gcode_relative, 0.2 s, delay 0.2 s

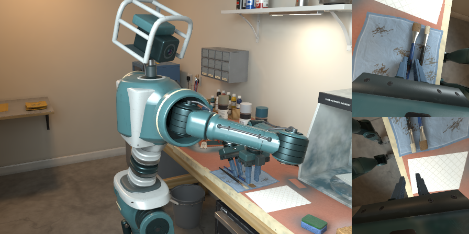R 364 -174 81, 1 5 -100, 100 -1 1, 28. L 422 -5 19, 0 -52 -86, -100 1 0, 17. Base. Camera -397 -1104 668, 41 87 -28, 90 -43 -1

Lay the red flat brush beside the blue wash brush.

T2 G91 G1 X4.9 Y12.7 Z28.7 A2.9 B0.2 C-1.0 S50.0
